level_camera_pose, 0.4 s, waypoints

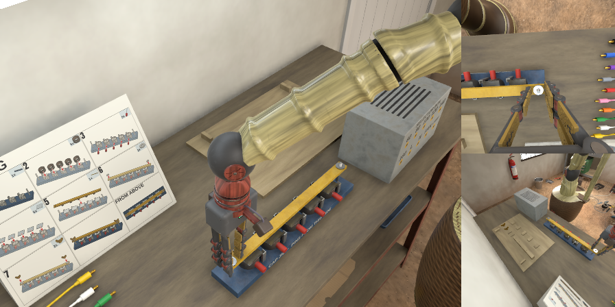R 2 796 561, 0 100 0, -70 0 -71, 30. Base. Camera 1740, 0 67 74, 100 0 0
R500699390500600500430500429030 B500500500

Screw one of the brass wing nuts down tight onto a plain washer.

R500696391500600500430499429030
